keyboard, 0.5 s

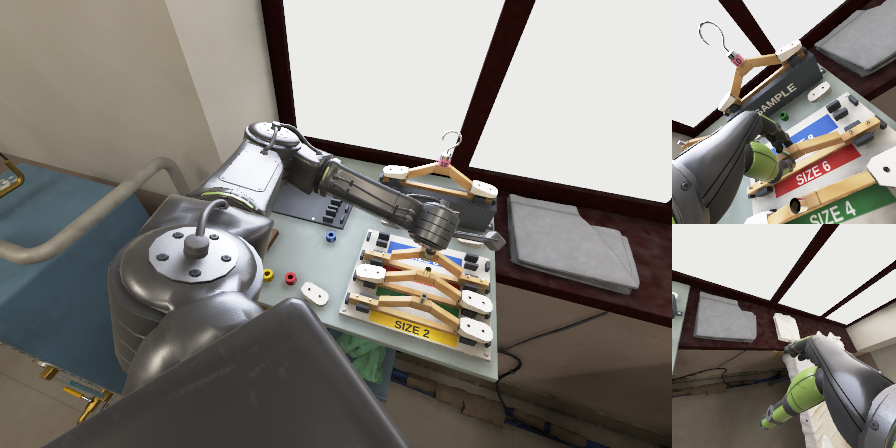R 516 242 154, 0 100 0, 81 0 59, 96, tips 15 -12 123, 21 106 124, 4 106 125, -13 107 122, -28 104 102. L 212 553 414, 5 100 0, -31 1 -95, 12, tips 15 -33 124, 24 -59 125, 6 -60 125, -10 -42 58, -22 -41 52. Base. Head 54 48. Camera 640, 0 74 67, 100 0 0

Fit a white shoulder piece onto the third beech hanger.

L> r21 z39 thumb 0 19 0 index 0 -20 0 middle 0 -20 0 ring 0 1 5 little 0 2 4
